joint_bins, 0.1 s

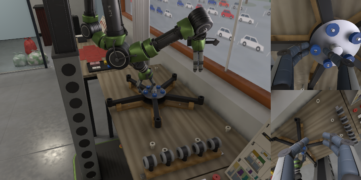R joints 24 -3 122 44 -104 111, 448 -297 361, 11 1 -99, -50 -87 -6, 36, tips 0 -27 146, 12 26 147, -12 26 147. L joints -54 -15 89 -37 -51 -115, 305 -1 96, 0 0 -100, 99 -12 0, 37, tips 0 27 145, 12 -27 146, -12 -26 147. Torso joints 797. Base. Camera -84 -1026 740, 26 83 -50, 95 -32 -3

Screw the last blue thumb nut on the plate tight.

128 128 128 128 128 128 73 128 128 128 128 128 128 128 128 128 126 129 128 125 120 139 74 128 128 128 128 128 128 128 128 128 128 128 128 128
